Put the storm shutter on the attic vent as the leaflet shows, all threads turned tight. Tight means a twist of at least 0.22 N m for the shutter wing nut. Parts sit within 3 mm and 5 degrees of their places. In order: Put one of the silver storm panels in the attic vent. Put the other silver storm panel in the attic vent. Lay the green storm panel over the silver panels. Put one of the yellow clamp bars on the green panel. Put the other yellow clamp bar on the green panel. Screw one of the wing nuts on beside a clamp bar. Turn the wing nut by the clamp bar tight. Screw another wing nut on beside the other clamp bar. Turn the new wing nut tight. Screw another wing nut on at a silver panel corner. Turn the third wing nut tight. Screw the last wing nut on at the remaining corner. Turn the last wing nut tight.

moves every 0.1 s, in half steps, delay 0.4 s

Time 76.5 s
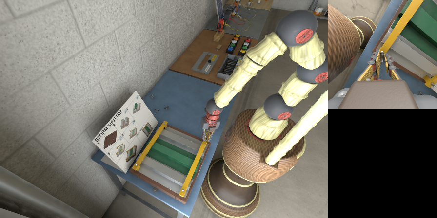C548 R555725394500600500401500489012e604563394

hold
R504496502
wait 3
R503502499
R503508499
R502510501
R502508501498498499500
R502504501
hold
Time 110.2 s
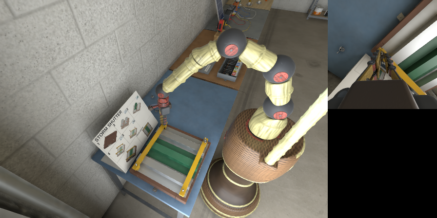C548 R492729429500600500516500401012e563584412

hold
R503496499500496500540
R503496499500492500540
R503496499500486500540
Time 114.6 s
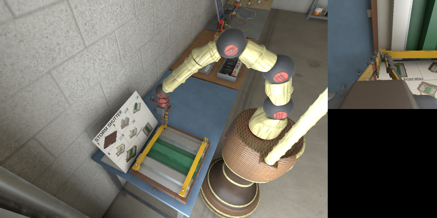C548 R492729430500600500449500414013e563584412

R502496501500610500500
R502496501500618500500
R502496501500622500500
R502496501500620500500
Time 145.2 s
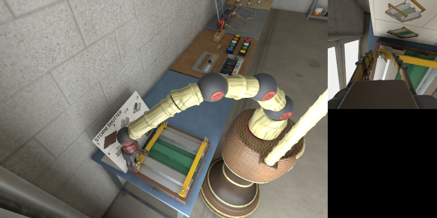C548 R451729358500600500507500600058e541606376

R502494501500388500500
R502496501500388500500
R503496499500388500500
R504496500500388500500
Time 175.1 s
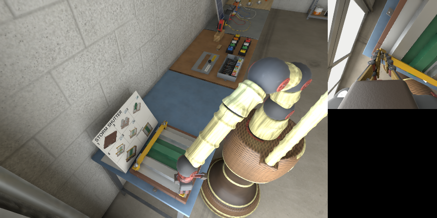C548 R515728322500600500516500599012e575581359

R503494499500614500500
R503496499500614500500
R503496499502614501500
R503496499502614501500
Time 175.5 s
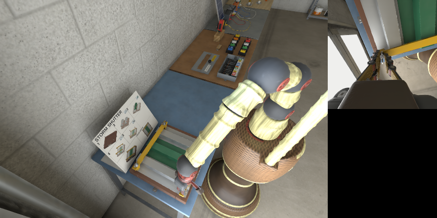C548 R515728322500600500583500556012e575581359

R503496499499610502500
R502496501499590502500
R502494501500566500500
R502494501500536500500
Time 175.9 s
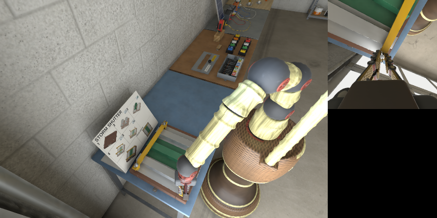C548 R515728322500600501597500476012e575581358

hold
hold
R502496501500498500540
R503496499500492500540
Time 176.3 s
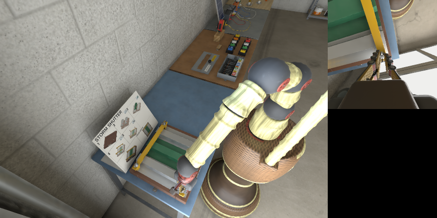C548 R515728322500600500567500426012e575581358

R503496499499486502540
R502496501499482502540
R504498502500472500540
R504498502500460500500
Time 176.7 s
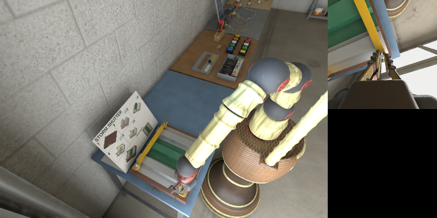C548 R515728322500600500567500425012e575581358

R504496502500444500500
R504496502500428500500
R504496502500410500500
R504498502500396500500
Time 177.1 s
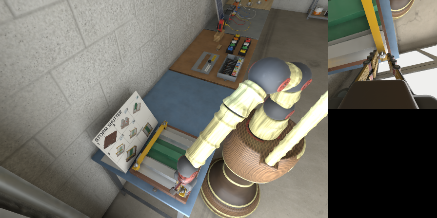C548 R515728322500600500579500438039e575581358

R504496502500390500500
R502496501500388500500
R501496503500388500500
R501496503500388500500
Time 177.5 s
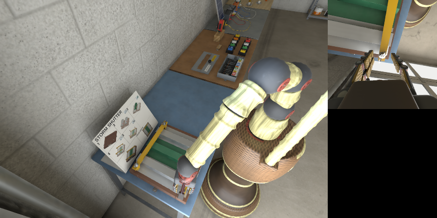C548 R515728322500600500600500491058e575581358

R504496502500388500500
R502496501500388500500
R502498501500388500500
R502498501500388500500
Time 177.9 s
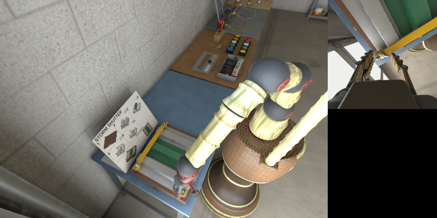C548 R515728322500600500575500566058e575581358

R502496501500388500500
R502496501500388500500
R502496501500386500500
R502496501500386500500
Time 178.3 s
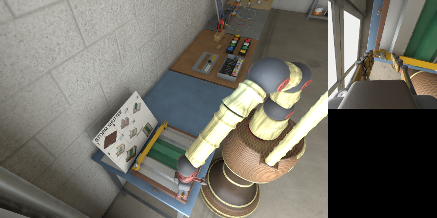C548 R515729322500600500503500600058e575581358

R503496499500388500500
R503496499500388500500
R503496499500388500500
R502496501499388502500
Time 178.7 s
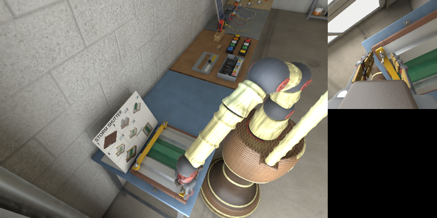C548 R515728322500600500428500570058e575581358

R502498501499388502500
R504496502500388500500
R504496500500388500500
R503496499500388500460
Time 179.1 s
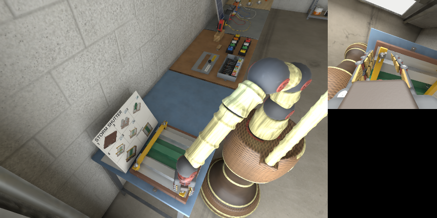C548 R514728322500600500400500495058e575581358

R504496500500388500460
R504496502500390500460
R504496502500400500500
R502496501500414500460
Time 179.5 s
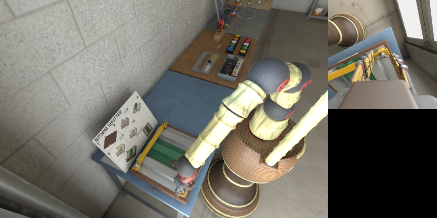C548 R515728322500600500435500424058e575581358

R502496501500434500465
R504498502500456500500
R504498502500482500500
R503496499499506502500
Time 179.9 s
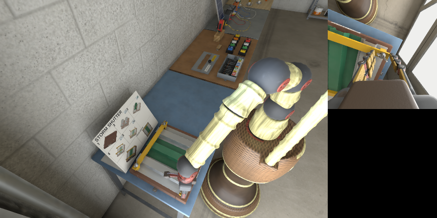C548 R515728322500600500506500400041e575581358

R503496499499524502500
R502496501500536500500
R500496500500554500497
R500496500500572500497
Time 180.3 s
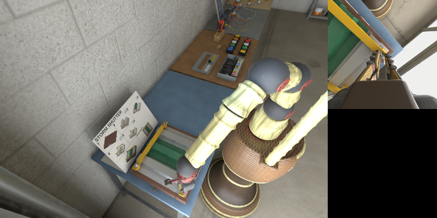C548 R515729322500600500531500405013e575581358

R502496501499592502497
R502496501499610502497
R502496501500618500497
R502496501500620500506
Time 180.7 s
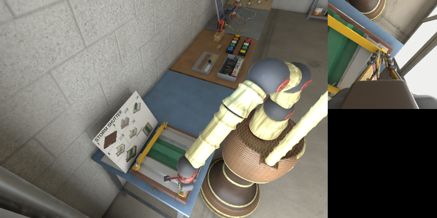C548 R515729322500600500500500400013e575581358

R502496501500620500500
R502496501500620500500
R502496501500620500500
R502496501500620500500
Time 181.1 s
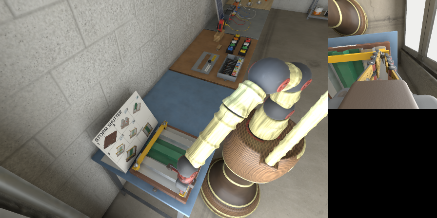C548 R515729322500600500429500430013e575581358

R504496502500620500500
R504496502500620500500
R504496502500620500500
R504496502500620500500
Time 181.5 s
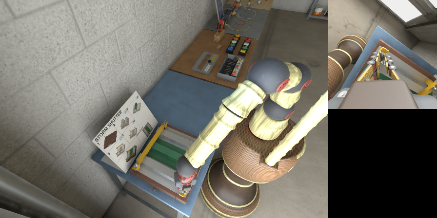C548 R514729322500600500400500509013e575581358

R504496502500620500500
R504496500500620500500
R504496500500620500500
R504496500500618500500
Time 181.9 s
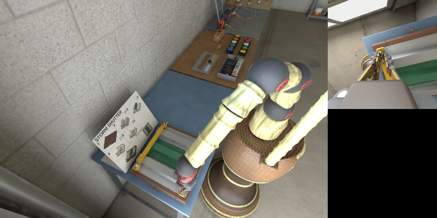C548 R514729322500600500443500582013e575581358

R504496500500618500500
R504496500500620500500
R504496500499620502500
R503496499499620502500
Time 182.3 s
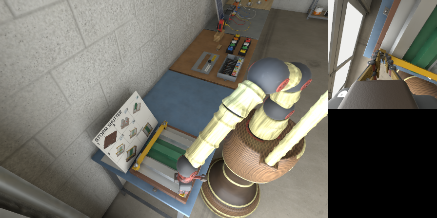C548 R515729322500600500526500596013e575581358

R503496499500620500500
R503496499500620500500
R503496499500620500500
R503496499499616502500
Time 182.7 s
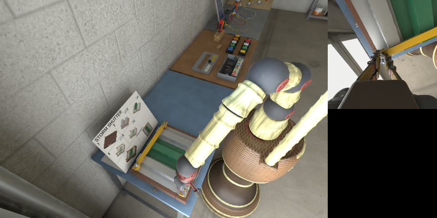C548 R515729322500600500591500542013e575581358

R503496499499594502500
R503496499500568500500
R503496499500538500500
hold
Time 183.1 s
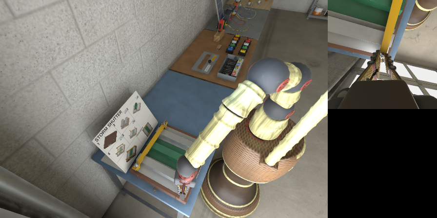C548 R515729322500600500591500458013e575581358

hold
hold
R503496499500494500540
R503496499500490500540
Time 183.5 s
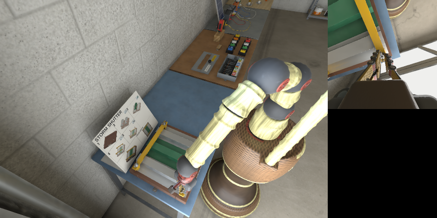C548 R515729322500600500565500424013e575581358

R503496499500486500540
R503496499499480502540
R504496502500470500539
R503496503500460500500
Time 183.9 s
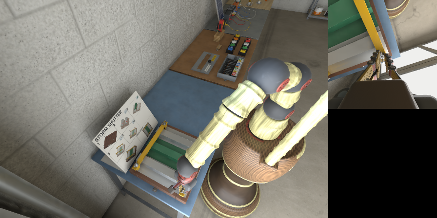C548 R515729322500600500567500426014e575581358

R501496503500444500500
R504496502500428500500
R504496502500410500500
R504496502500396500500
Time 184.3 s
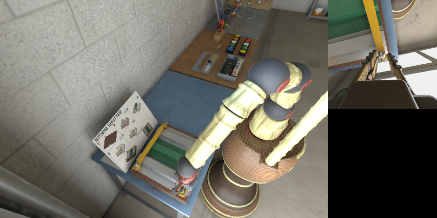C548 R515729322500600500581500442044e575581358

R504496502500390500500
R502496501500388500500
R501498503500388500500
R501498503500388500500
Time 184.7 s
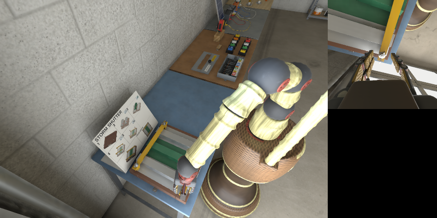C548 R515729322500600500600500501058e575581358

R504496502500388500500
R502496501500388500500
R502496501500388500500
R502496501500388500500
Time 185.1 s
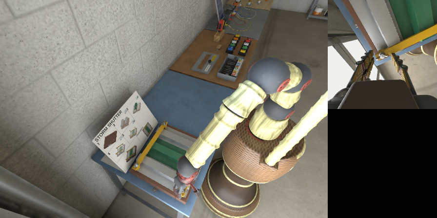C548 R515729322500600500568500573058e575581358

R502496501500386500500
R502496501500386500500
R502496501500388500500
R502496501500388500500
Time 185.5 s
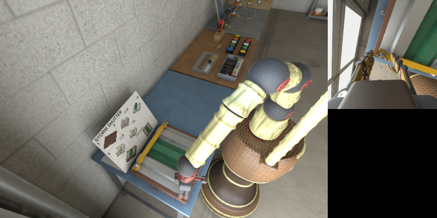C548 R515729322500600500493500600058e575581358

R502498501500388500500
R503498499500388500500
R503496499500388500500
R503496499500388500500
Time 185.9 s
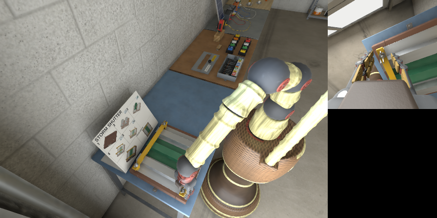C548 R515729322500600500422500562058e575581358

R504496502500388500500
R504496502500388500500
R502496501500388500500
R503496499499388502460
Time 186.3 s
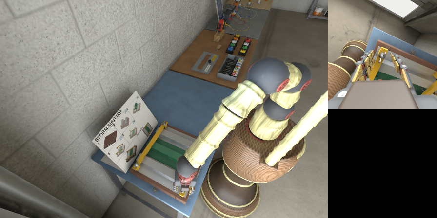C548 R514729322500600500401500485058e575581358

R504496500499388502460
R504496500500390500460
R504496502500400500500
R502498501500414500460
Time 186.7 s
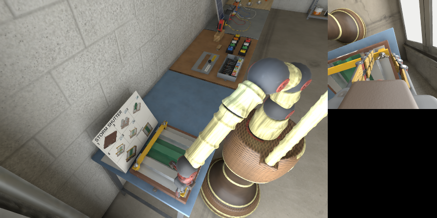C548 R514729322500600500443500418058e575581358

R504498502500434500465
R504496502500456500500
hold
R501494498500506500500
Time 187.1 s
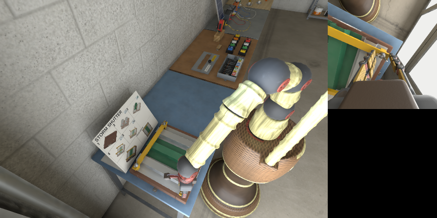C548 R515729322500600500513500401036e575581358

R501496498500524500500
R503496499500536500500
R503496499499554502496
R502496501499572502500
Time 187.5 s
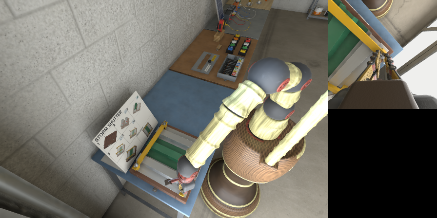C548 R515729322500600500530500404013e575581358

R502496501500592500500
R502496501500610500500
R502496501500618500500
R502496501500620500500
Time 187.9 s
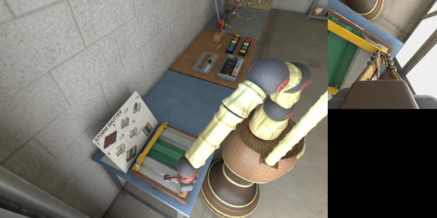C548 R515729322500600500493500400013e575581358

R502496501500620500500
R502496501500620500500
R504496502500618500500
R504496502500618500500
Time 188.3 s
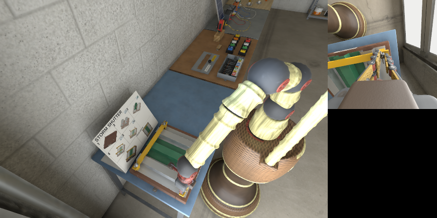C548 R515729322500600500422500438013e575581358

R504496502500620500500
R504496502500620500500
R504496502500620500500
R504496502500620500500
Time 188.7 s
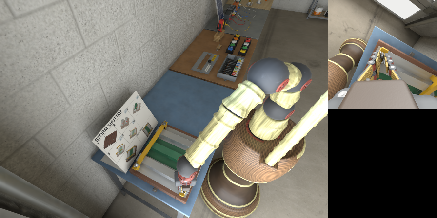C548 R514729322500600500402500519013e575581358

R504496500500620500500
R504496500500620500500
R504496500500618500500
R504496500500618500500
